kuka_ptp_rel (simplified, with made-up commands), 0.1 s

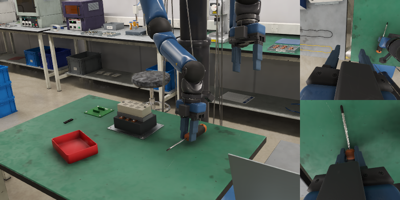R joints -31 29 49 -10 -71 67, 564 37 28, 20 -7 -98, -54 -84 -5, 26. L joints 0 18 112 0 -105 -34, 587 215 283, 42 0 -91, -51 -83 -23, 56. Torso joints 830. Base. Camera 1568 141 560, -91 -21 -36, -20 98 -5

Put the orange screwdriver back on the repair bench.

R: PTP_REL {A1 0.06, A2 -0.02, A3 -0.43, A4 0.10, A5 0.60, A6 0.01}
R: GRIP(13.9)
L: PTP_REL {A1 -0.03, A2 -0.03, A3 0.08, A4 -0.03, A5 -0.04, A6 0.02}
